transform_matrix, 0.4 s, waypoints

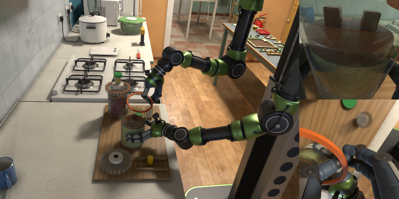R 500 -122 159, 10 -4 -99, -90 -42 -7, 0, tips 0 -2 138, 12 -2 141, -12 -3 141. L 594 -16 83, 97 -20 -16, -20 -98 -1, 97, tips 0 59 144, 12 -55 147, -12 -56 147. Base. Camera 669 843 774, -14 -84 -53, -99 13 6
right matrix: 0.419 -0.902 0.099 0.500 -0.904 -0.425 -0.042 -0.122 0.080 -0.072 -0.994 0.159; gripper: 0.000; thumb: 0.000 -0.002 0.138; index: 0.012 -0.002 0.141; middle: -0.012 -0.003 0.141
left matrix: 0.153 -0.203 0.967 0.594 -0.038 -0.979 -0.200 -0.016 0.987 -0.006 -0.158 0.083; gripper: 0.097; thumb: 0.000 0.059 0.144; index: 0.012 -0.055 0.147; middle: -0.012 -0.056 0.147
base: 0.000 0.000 0.000

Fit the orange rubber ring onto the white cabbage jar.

right matrix: 0.428 -0.900 0.084 0.507 -0.904 -0.427 0.025 -0.116 0.013 -0.086 -0.996 0.165; thumb: 0.000 0.007 0.133; index: 0.012 -0.005 0.140; middle: -0.012 -0.005 0.141
left matrix: 0.153 -0.191 0.970 0.596 -0.031 -0.982 -0.188 -0.015 0.988 -0.001 -0.156 0.083; gripper: 0.082; thumb: 0.000 0.023 0.143; index: 0.012 -0.031 0.147; middle: -0.012 -0.028 0.147
